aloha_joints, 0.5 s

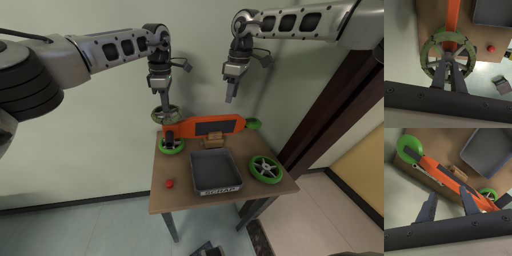R joints 121 36 -120 75 -64 88 -14, 526 -247 250, 0 -1 -100, -72 70 -1, 44. L joints 103 -3 -97 44 -75 94 125, 550 -5 222, 0 0 -100, -98 19 0, 12. Torso joints 345. Base. Head -11 40. Camera 123 -17 468, 75 -15 -64, -20 -98 0
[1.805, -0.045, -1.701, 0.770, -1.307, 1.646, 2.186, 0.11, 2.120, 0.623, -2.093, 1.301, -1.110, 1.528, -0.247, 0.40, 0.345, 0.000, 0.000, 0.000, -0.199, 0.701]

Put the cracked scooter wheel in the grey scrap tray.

[1.815, -0.041, -1.708, 0.778, -1.297, 1.643, 2.405, 0.00, 2.238, 0.644, -2.132, 1.460, -1.043, 1.523, 0.193, 0.40, 0.345, 0.000, 0.000, 0.000, -0.198, 0.700]
